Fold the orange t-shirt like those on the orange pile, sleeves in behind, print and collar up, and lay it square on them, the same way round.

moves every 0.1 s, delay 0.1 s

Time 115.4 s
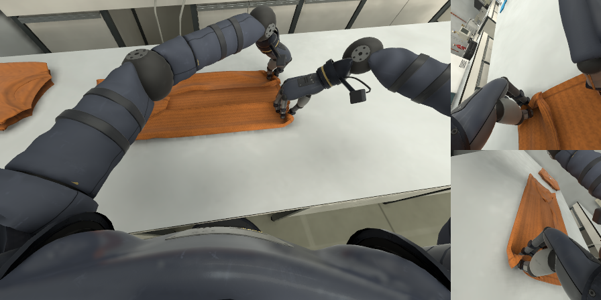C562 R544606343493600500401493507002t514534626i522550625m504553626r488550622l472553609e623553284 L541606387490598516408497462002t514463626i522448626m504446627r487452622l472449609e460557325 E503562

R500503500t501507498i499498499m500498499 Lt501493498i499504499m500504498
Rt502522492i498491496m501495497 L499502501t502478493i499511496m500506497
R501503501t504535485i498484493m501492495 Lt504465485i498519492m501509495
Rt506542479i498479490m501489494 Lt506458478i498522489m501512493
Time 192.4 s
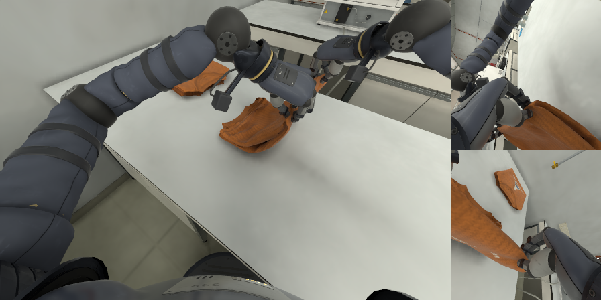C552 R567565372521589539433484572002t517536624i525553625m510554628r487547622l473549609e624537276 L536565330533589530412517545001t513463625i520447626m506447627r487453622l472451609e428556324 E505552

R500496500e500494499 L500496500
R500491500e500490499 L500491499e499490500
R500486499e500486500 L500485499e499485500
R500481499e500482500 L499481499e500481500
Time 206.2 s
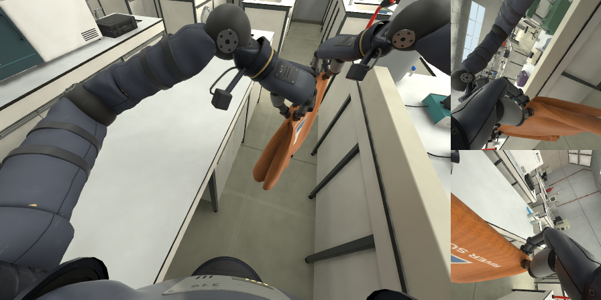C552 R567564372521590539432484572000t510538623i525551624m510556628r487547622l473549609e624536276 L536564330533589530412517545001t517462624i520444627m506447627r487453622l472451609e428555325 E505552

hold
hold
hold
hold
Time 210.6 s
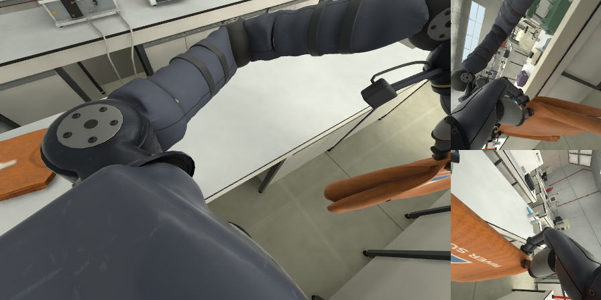C562 R645561284543590513504484599000t510538623i525551624m510556628r487547622l473549609e616534176 L593562276545589498471517594001t517461624i520444627m506447627r487453622l472451609e513552350 E551561

E627527
E600521
E567514
hold
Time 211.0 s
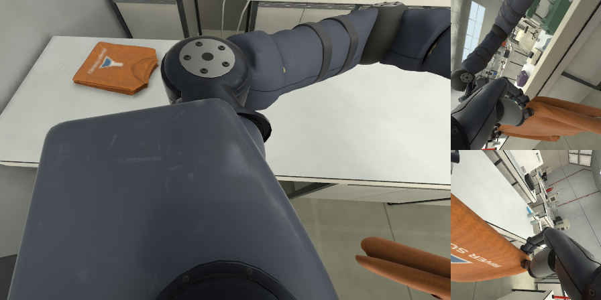C568 R649560204543590489554484583000t510538623i525551624m510556628r487547622l473549609e569532126 L600560224538589475523517596001t517461624i520444627m506447627r487453622l472451609e569551328 E581568

hold
hold
hold
hold
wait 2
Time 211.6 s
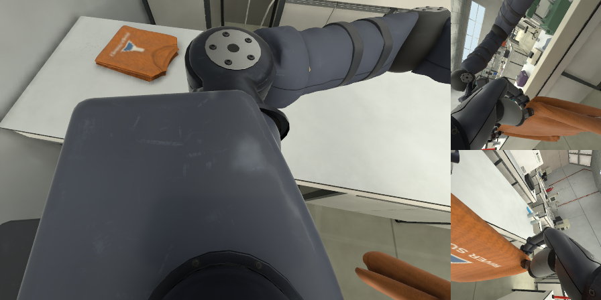C569 R646560192542590486560484578000t510538623i525551624m510556628r487547622l473549609e560532121 L599560216535589472531517594001t517462624i520444627m506447627r487453622l472451609e576551322 E586569

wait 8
E499500
E487497
E465493
E436487
E406481
E379475
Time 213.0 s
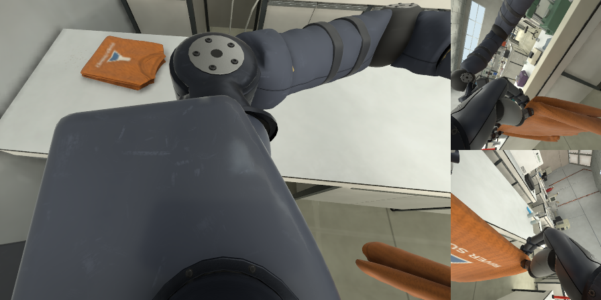C568 R650560210544590491551484585000t510538623i525551624m510556628r487547622l473549609e573532129 L601560228538589477519517597001t517462624i520444627m506447627r487453622l472451609e566551331 E579567

E358471
E342467
E334466
E333466
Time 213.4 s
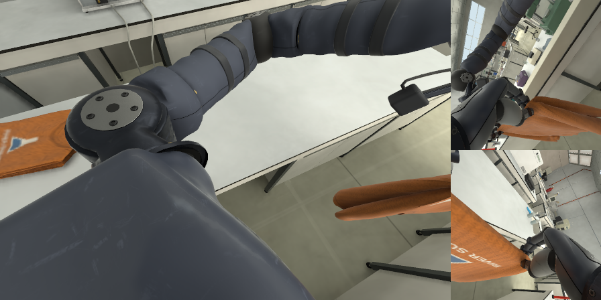C561 R642562294542590516497484599000t510538623i525551624m510556628r487547622l473549609e620534184 L590562283545589501464517592001t517462624i520444627m506447627r487453622l472451609e505553351 E546561

E340467
E354470
E375474
E402480
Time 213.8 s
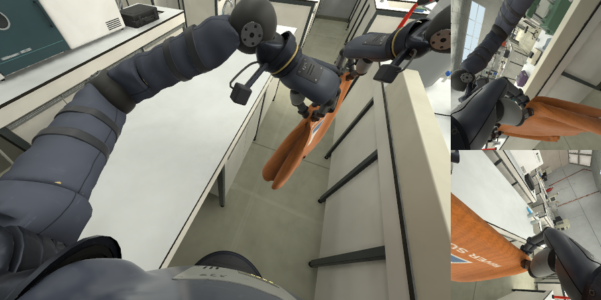C553 R570564371522590539434484573000t510538623i525551624m510556628r487547622l473549609e625536273 L538564329534589530413517547001t517462624i520444627m506447627r487453622l472451609e429555326 E506552

E433486
hold
hold
hold
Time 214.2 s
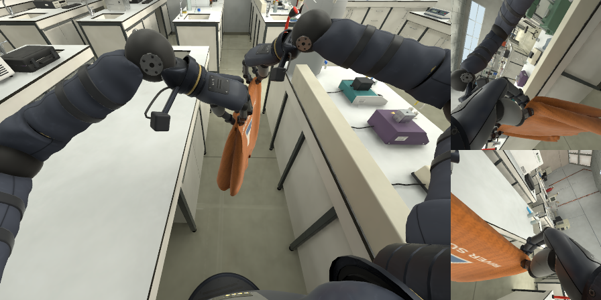C548 R518565386507590544413484546000t510538623i525551624m510556628r487547622l473549609e603537314 L503565336521589540402517514001t517462624i520444627m506447627r487453622l472451609e402556296 E486548

hold
hold
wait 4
B500500503
B500500507
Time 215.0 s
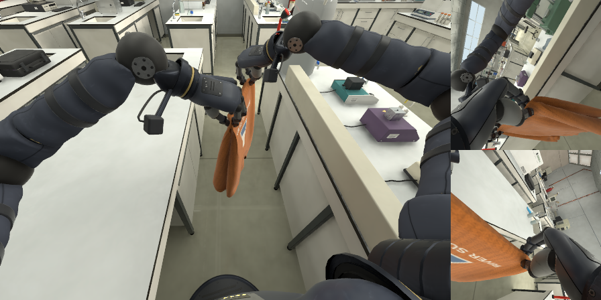C548 R515565387506590544412484545000t510538623i525551624m510556628r487547622l473549609e602537315 L501565336521589540402517512001t517462624i520444627m506447627r487453622l472451609e401556294 E485548

B500500507
hold
hold
hold
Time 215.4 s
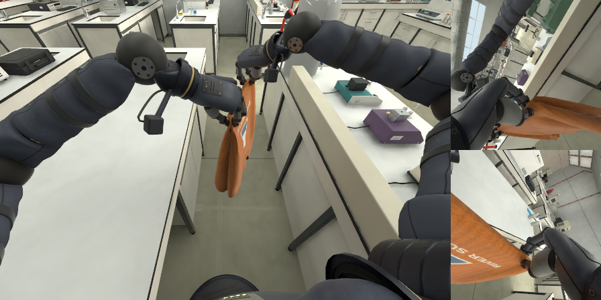C548 R515565387506590544412484545000t510538623i525551624m510556628r487547622l473549609e602537315 L501565336521589540402517512001t517462625i520444627m506447627r487453622l472451609e401556294 E485548

hold
hold
hold
hold
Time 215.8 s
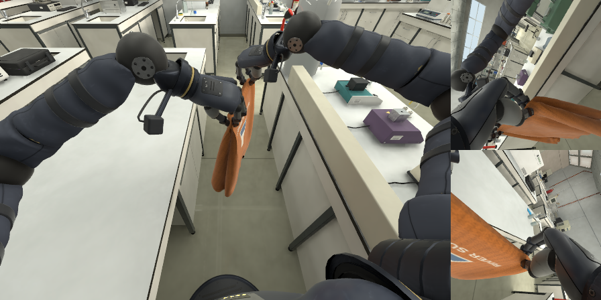C548 R515565387506590544412484545000t510538623i525551624m510556628r487547622l473549609e601537315 L501565336521589540402517512001t517462625i520444627m506447627r487453622l472451609e400556294 E485548

hold
hold
hold
hold
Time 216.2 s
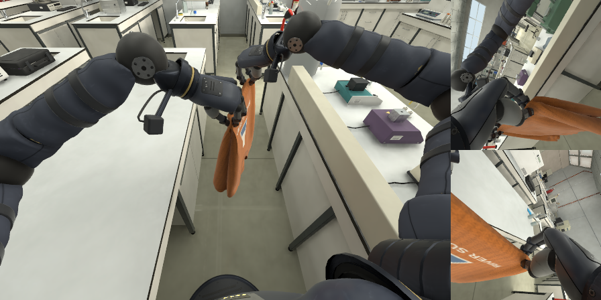C548 R515565387506590544412484545000t510538623i525551624m510556628r487547622l473549609e602537315 L501565336521589540402517512001t517462625i520444627m506447627r487453622l472451609e401556294 E485548

hold
hold
hold
hold
hold
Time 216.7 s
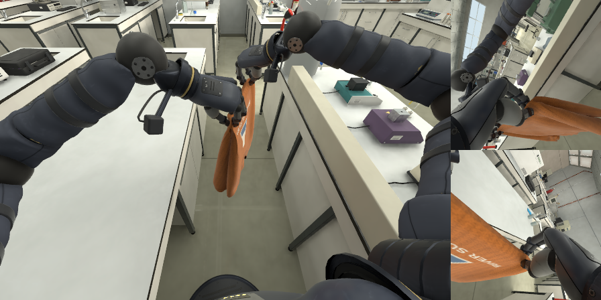C548 R515565387506590544412484545000t510538623i525551624m510556628r487547622l473549609e602537315 L501565336521589540402517512001t517462625i520444627m506447627r487453622l472451609e401556294 E485548

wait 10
B504500500
B516500500
B531500500
B541500500
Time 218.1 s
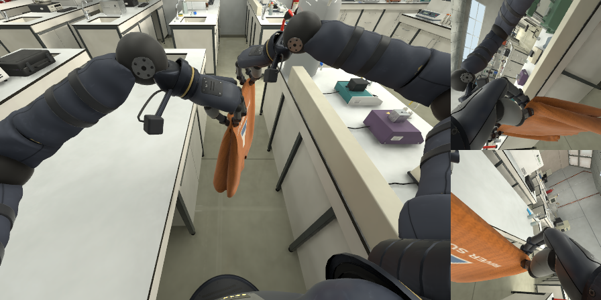C548 R515564387506589545412484544000t510538623i525551624m510556628r487547622l473549609e601538317 L501565336521589540402517512001t517462625i520444627m506447627r487453622l472451609e400556296 E485548

B541500500
B532500500
B517500501
B504500506
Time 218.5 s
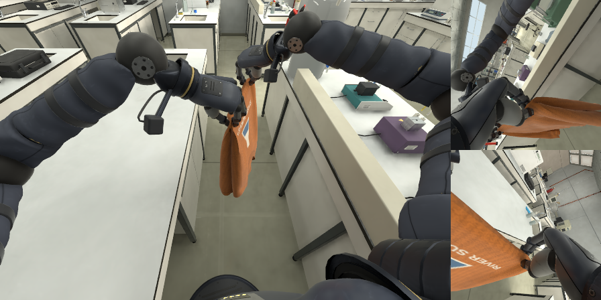C549 R516566386506590543412485545000t510538623i525551624m510556628r487547622l473549609e602537312 L501566336521590539402517512001t517462625i520444627m506447627r487453622l472451609e402556291 E485548

B499500519
R503493481 B499500535
B499500550
L495500499 B499500561
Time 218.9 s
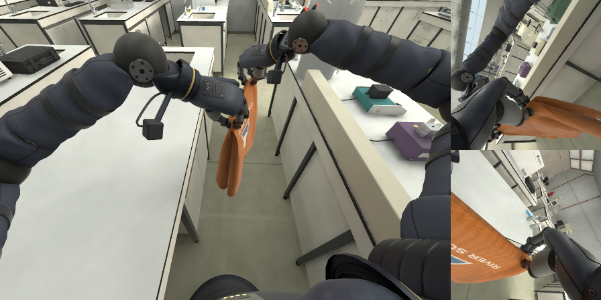C549 R516565383506590544412484545000t510538623i525551624m510556628r487547622l473549609e604537310 L502565332520589540402517512001t517462625i520444627m506447627r487453622l472451609e400555290 E485548

R492506512 B500500568
L494506517 B501500571
B501500569
L501498496 B500500564
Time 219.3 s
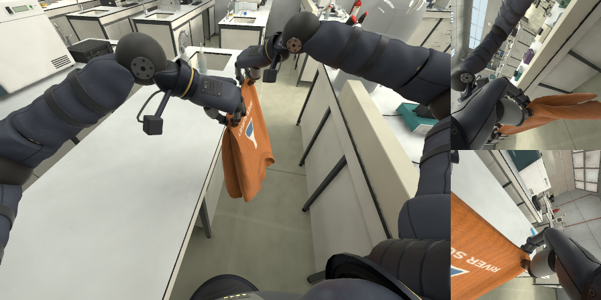C548 R515566387506590544412485545000t511538623i525551624m510556629r487547622l473549609e602537315 L501566336521589540402517512001t516462625i520444627m506447627r487453622l472451609e401556293 E485548

B500500554
R501494490 B499500542
R502498498 B499500527
L503502504
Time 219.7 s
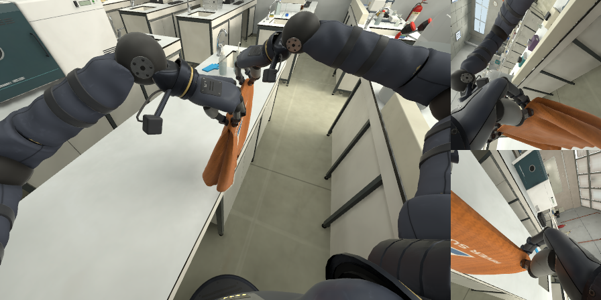C548 R515565387507589544412484545000t511538623i525552624m510556629r487547622l473549609e600537318 L501565336521589540402517512001t516462625i520444627m506447627r487453622l472451609e400556293 E485548

R505503505 L504502505 B496500494
B487500480
B476501466
R504495490 L504496490 B467502454
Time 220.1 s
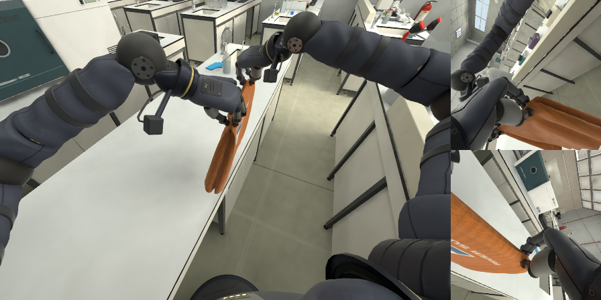C549 R516566386507590543412485545000t511538623i525552624m510556629r487547622l473549609e602537313 L501566336521590539402518512001t516462625i520445627m506447627r487453622l472451609e401556291 E485548

R505494489 B459502444
B452503438
R502498497 B447503430
Ri495486493 L499500500 B445504426
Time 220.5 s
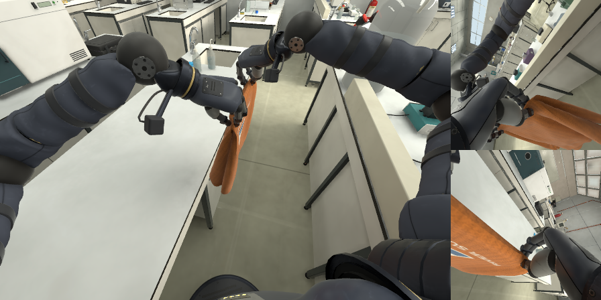C548 R516565386506590544412484545000t511538623i525552624m510556629r487547622l473549609e602537315 L501565336521589540402517512001t516462625i520444627m506447627r487453622l472451609e400556294 E485548

B445504425
B445504427
B448503431
B452503437
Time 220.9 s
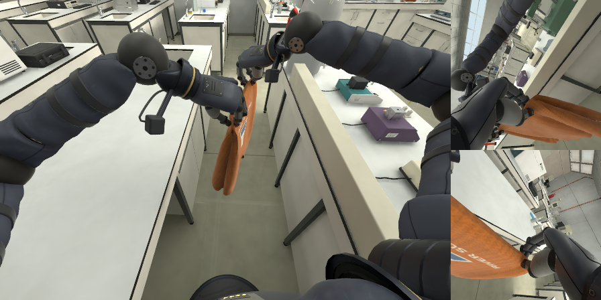C548 R516565387506590544412484545000t510539623i526551624m510556629r487547622l473549609e602538314 L501566336521589540402517512001t517462625i520444627m506447627r487453622l472451609e401556293 E485548

B459502445
B467502456
R495501504 B476501468
B485501481
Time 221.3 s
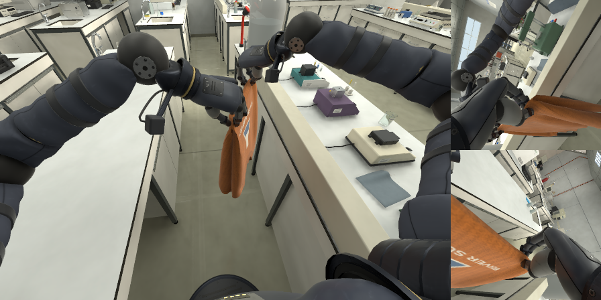C548 R516565387506589544412484544000t510539623i526551624m510556629r487547622l473549609e603538313 L501565336520589540402517512001t517462625i520444627m506447627r487453622l472451609e401556296 E485548

R496501503 L496501503 B493501493
R496501502 B492501499
B484501500
B472501500
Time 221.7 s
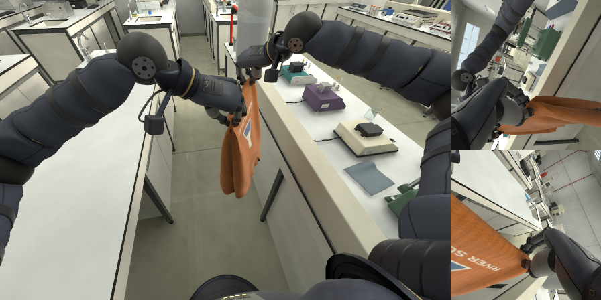C548 R515565386506590544412484545000t510539623i526551624m510556629r487547622l473549609e602538315 L501566336521589540402517512001t517462625i520444627m506447627r487453622l472451609e401556293 E485548

L502497493 B462500502
B452500504
B445500502
B439500501
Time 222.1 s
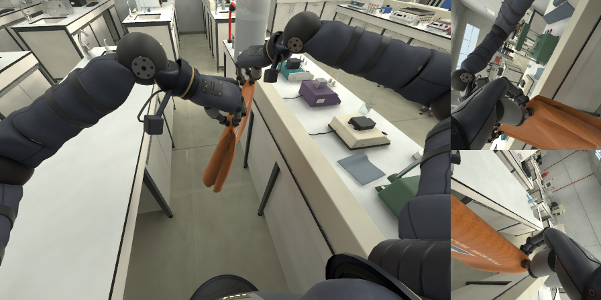C548 R515566386506590544412484545000t510539623i526551624m510556629r487547622l473549609e602537314 L501566336521589540402517512001t517462625i520444627m506447627r487453622l472451609e401556292 E485548

B435500501
B433500501
B433500501
B434500502
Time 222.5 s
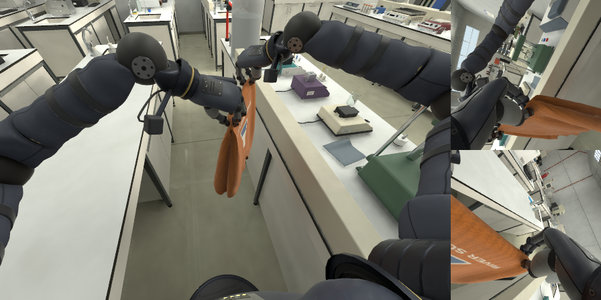C548 R515565387506590544412484545000t510539623i526551624m510556629r487547622l473549609e602538315 L501566336521589540402517512001t517462625i520444627m506447627r487453622l472451609e401556294 E485548

B438500501
B443500501
B451500501
B459500501
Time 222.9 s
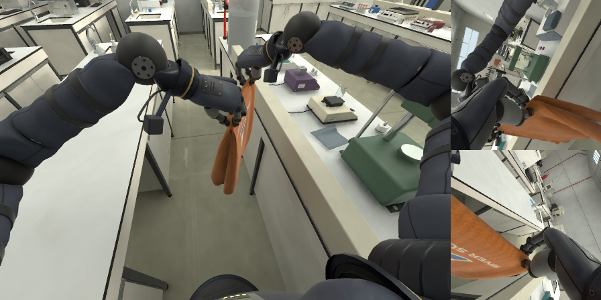C548 R515565387506589544412484544000t510539623i526551624m510556629r487547622l473549609e601538317 L501565336521589540402517512001t517462625i520444627m506447627r487453622l472451609e401556295 E485548

B469500501
B479500501
R499501503 B491500500
B498500502
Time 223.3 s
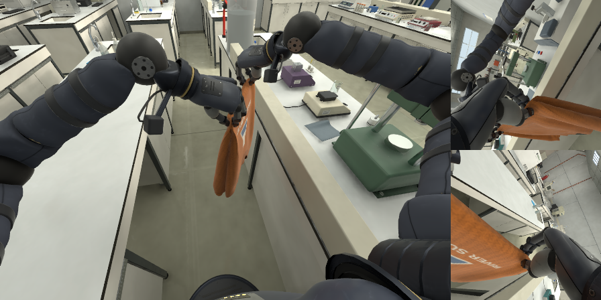C548 R515565387506589544412484545000t510539623i526551624m510556629r487547622l473549609e601538316 L501565336521589540402517512001t517462625i520444627m506447627r487453622l472451609e400556295 E485548

B501500507
B500500515
B500500523
B500500531
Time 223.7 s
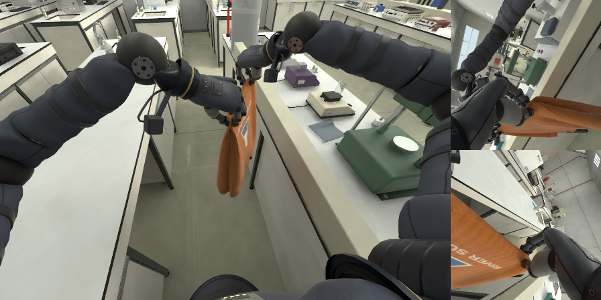C548 R515565386506590544412484545000t510539623i526551624m510556629r487547622l473549609e602537315 L501566336521589540402517512001t517462625i520444627m506447627r487453622l472451609e401556293 E485548

R498498497 B500500538
R497500500 B500500545
L498500501 B500500552
B500500558
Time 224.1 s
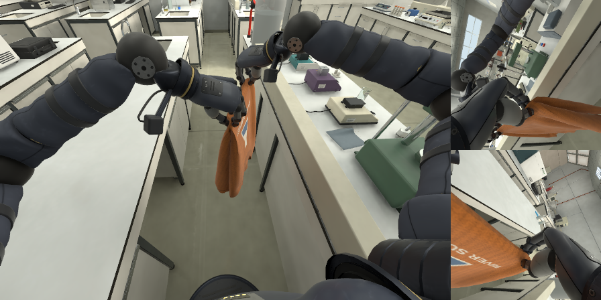C548 R515565387506589544412484545000t510539623i526551624m510556629r487547622l473549609e601538316 L501565336521589540402517512001t517462625i520444627m506447627r487453622l472451609e401556294 E485548

R499499499 B500500563
B500500568
R498498498 L498499498 B500500573
B500500577
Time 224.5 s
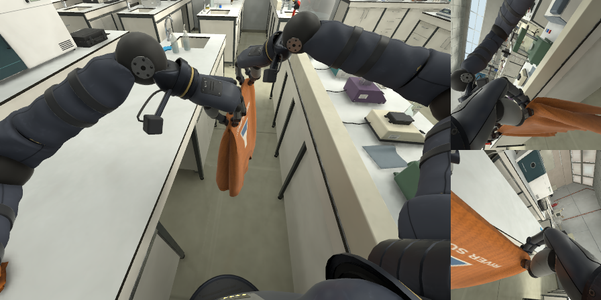C548 R515565387506590544412484545000t510539623i526551624m510556629r487547622l473549609e599537318 L501565336521589540402517512001t517462625i520444627m506447627r487453622l472451609e398556291 E485548

B500500579
B500500581
B499500583
R500499499 B499500585
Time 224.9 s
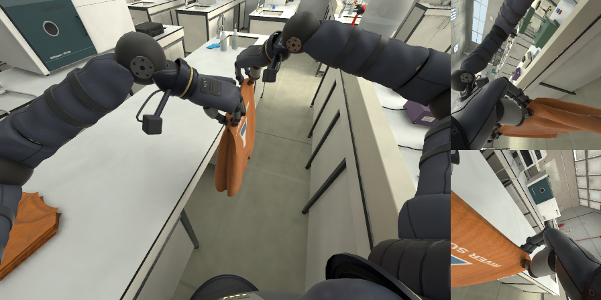C548 R515565387506590544412484545000t511539623i526551624m510556629r487547622l473549609e601537315 L500565336521589540402517512001t516462625i520445627m506447627r487453622l472451609e400556293 E485548

B500500585
R499499499500499500500 B500500584
B500500583
B500500582
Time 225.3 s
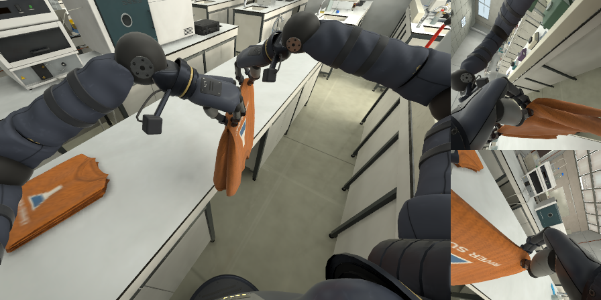C548 R515565387506590544412484545000t511539623i526552624m510556629r487547622l473549609e598537319 L500565336521589540402517512001t516462625i520445627m506447627r487453622l472451609e398556291 E485548

B500500579
B500500575
B500500571
B499500567
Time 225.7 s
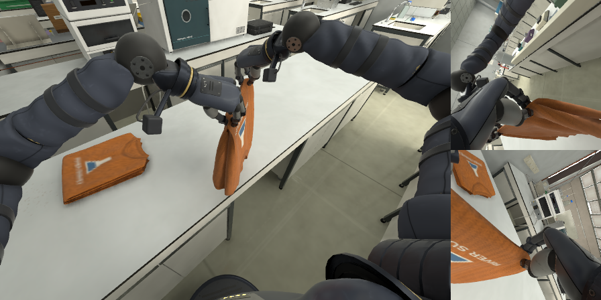C548 R515565387506590544412484544000t512539623i526552624m510556629r487547622l473549609e601537316 L500565336521589540402517512001t515462625i520445626m506447627r487453622l472451609e401556294 E485548

R501500499 B499500562
B500500557
B500500550
R501500500 L501500500 B500500544
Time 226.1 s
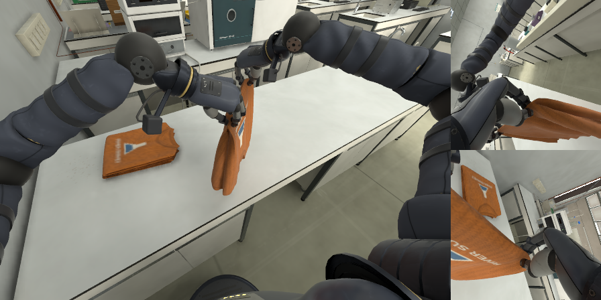C548 R515565387506590544412484544000t512539623i526552624m510556629r487547622l473549609e599538318 L500565336521589540402517512001t515462625i520445626m506447627r487453622l472451609e399556292 E485548

B500500537
R502499499 B500500530
B500500522
L502499499 B500500515
